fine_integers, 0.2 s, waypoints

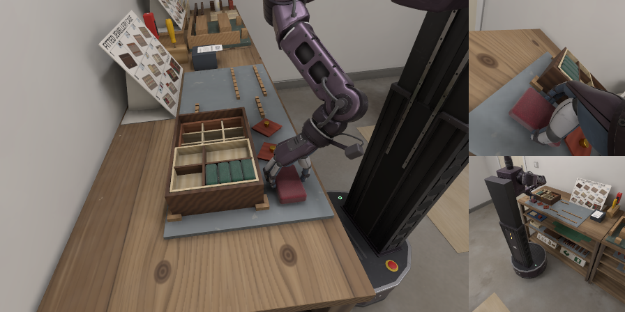R 414 115 899, 0 0 -100, 98 -19 0, 57, tips 12 5 104, 20 74 105, 5 75 105, -8 34 54, -18 33 49. Base. Camera 600 443 1319, -15 -72 -68, -96 27 -7
41385,11515,89868,24182,20036,-69,5680,1219,525,10418,2021,7436,10518,543,7494,10522,-788,3353,5420,-1804,3263,4911,0,0,0

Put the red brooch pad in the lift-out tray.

41464,11465,93538,24183,20028,-65,4156,1333,1283,10419,2011,7138,10522,543,7094,10522,-790,3352,5192,-1713,3262,4796,4,15,-2
